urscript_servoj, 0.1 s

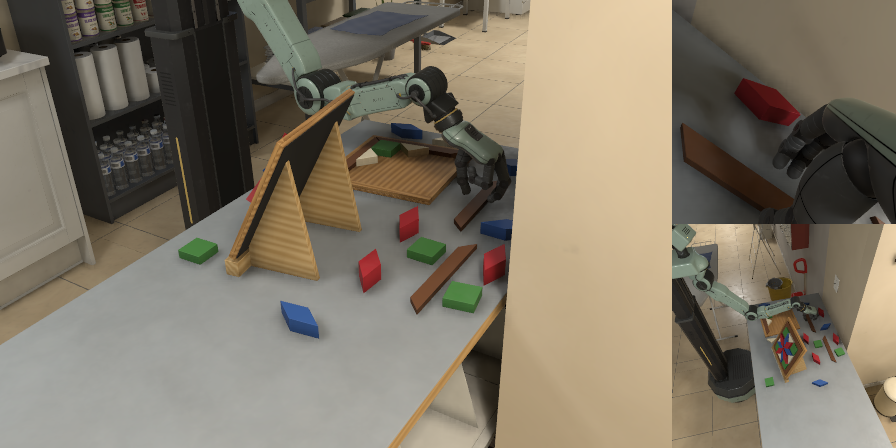R joints 10 33 77 7 -73 -12, 780 -79 38, 0 0 -100, 100 3 0, 44, tips 20 25 148, 30 87 150, 8 88 150, -13 48 80. Torso joints 614. Base. Camera 1323 -1398 755, -51 71 -49, 83 56 -5
servoj([0.1743, 0.5727, 1.3424, 0.1265, -1.2773, -0.2027])
rq_move(158)
set_thumb([0.020, 0.025, 0.148])
set_index([0.030, 0.087, 0.150])
set_middle([0.008, 0.088, 0.150])
set_ring([-0.013, 0.048, 0.080])
set_torso([0.614])
set_base([0.000, 0.000, 0.0000])

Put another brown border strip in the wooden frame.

servoj([0.1779, 0.5627, 1.3113, 0.1305, -1.2387, -0.2116])
set_middle([0.008, 0.089, 0.150])
set_ring([-0.013, 0.049, 0.080])
set_base([0.000, 0.000, -0.0003])
